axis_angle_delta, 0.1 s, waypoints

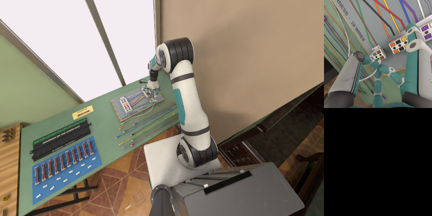R 593 69 84, -18 16 -97, 29 -93 -21, 3, tips 0 -9 132, 95 -30 143, 6 6 131, -7 8 134, -95 -30 143. Base. Camera 6 166 832, 50 -15 -85, -29 -96 0

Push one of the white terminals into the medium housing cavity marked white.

position: 7.6 2.5 -0.1; rotation: -0.98 -0.21 0.04 7.0; gripper: 0.0; thumb: 0.0 0.3 -0.2; index: -0.2 0.0 0.1; middle: -0.2 -0.1 -0.1; ring: 0.4 -0.4 -0.4; little: 0.2 0.1 0.1
base: 0.0 0.0 0.0
